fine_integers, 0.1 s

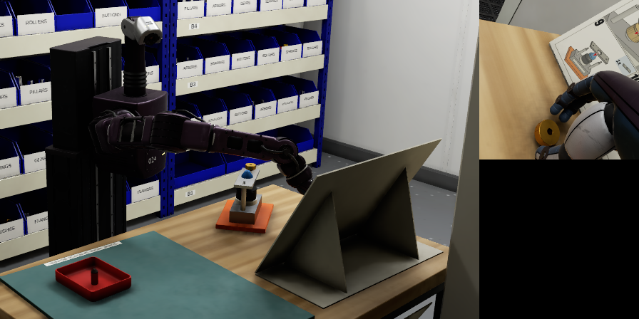R 659 -163 22, 0 0 -100, 97 24 0, 36, tips 13 15 105, 20 63 106, 5 63 105, -8 34 55, -18 33 50. Base. Camera 1176 -1876 759, -37 87 -31, 91 40 4
65910,-16269,2182,19308,24773,-40,3555,1253,1498,10451,1966,6320,10556,524,6304,10510,-848,3408,5513,-1780,3282,4976,0,0,0

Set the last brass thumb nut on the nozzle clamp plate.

65874,-16214,1299,19300,24766,-30,2696,1253,1897,10451,1966,5720,10556,524,5804,10511,-851,3406,5523,-1752,3286,4980,0,-4,1
